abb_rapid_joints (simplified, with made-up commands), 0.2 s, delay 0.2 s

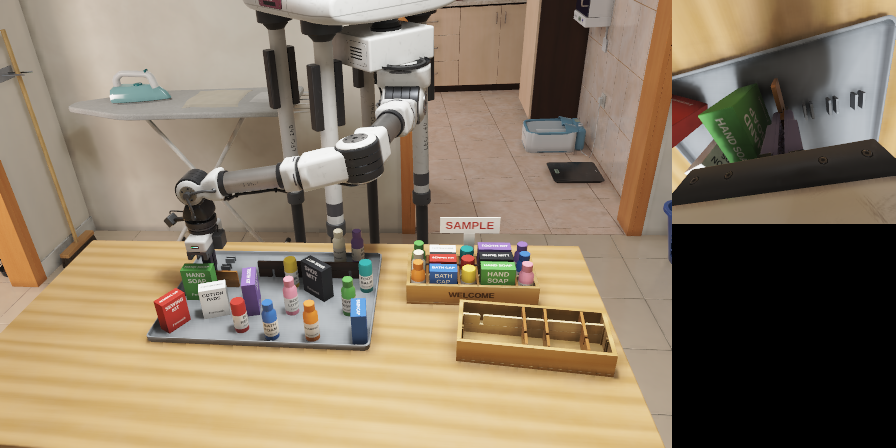R joints 47 90 98 84 89 82 0, 254 -580 40, 0 -1 -100, -76 65 -1, 4. Torso joints 676. Base. Camera 1364 -864 759, -76 43 -49, 53 85 -7
MoveAbsJ [46.9,90.2,98.1,84.2,89.4,81.8,-0.4], v10, fine, tool0;
g_MoveTo 3.8;
Set_torso [676.0];
Set_base [0.0,0.0,0.0];

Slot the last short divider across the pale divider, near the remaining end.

MoveAbsJ [46.2,95.1,94.0,85.1,85.1,86.3,-0.6], v300, fine, tool0;
g_MoveTo 0.0;
Set_base [-0.1,0.0,0.0];
